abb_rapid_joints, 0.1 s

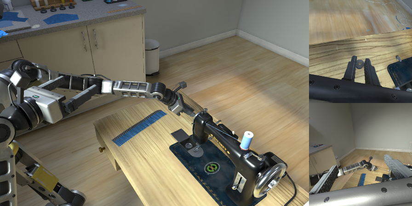R joints 64 16 -33 129 -118 64 15, 360 70 1195, 33 94 -7, 94 -32 12, 110. L joints 42 43 -27 62 -148 46 22, 653 487 805, 73 23 -64, 29 -96 0, 19. Torso joints 335. Camera 660 -368 1537, -17 76 -63, 98 21 0
T_ROB_R: MoveAbsJ [64.1,16.0,-32.8,129.2,-118.2,64.2,15.1], vmax, fine, tool0;
T_ROB_R: g_MoveTo 110.0;
T_ROB_L: MoveAbsJ [41.9,43.0,-27.4,62.1,-147.8,45.8,22.3], vmax, fine, tool0;
T_ROB_L: g_MoveTo 19.0;
Set_torso [334.8];

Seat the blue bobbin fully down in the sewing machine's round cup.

T_ROB_L: MoveAbsJ [39.1,43.3,-28.4,69.4,-145.8,46.7,21.3], vmax, fine, tool0;
T_ROB_L: g_MoveTo 13.1;
